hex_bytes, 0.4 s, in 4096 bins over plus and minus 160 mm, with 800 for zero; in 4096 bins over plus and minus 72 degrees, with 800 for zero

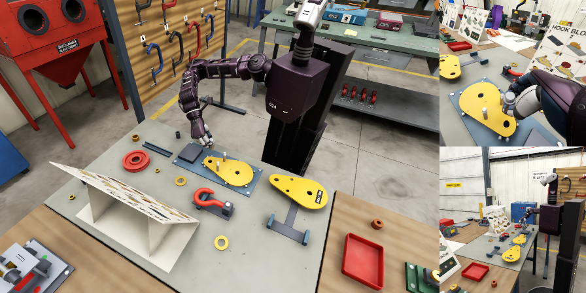R -24 647 666, 52 85 -7, -10 -2 -99, 18, tips 12 21 104, 21 51 105, 5 52 105, -8 35 47, -18 35 43. Base. Camera 787, 1 71 71, 100 -2 0

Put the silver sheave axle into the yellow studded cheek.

AC89C8B238CF7FB6A3F40800800800800800800800800800800800800800800800800800800
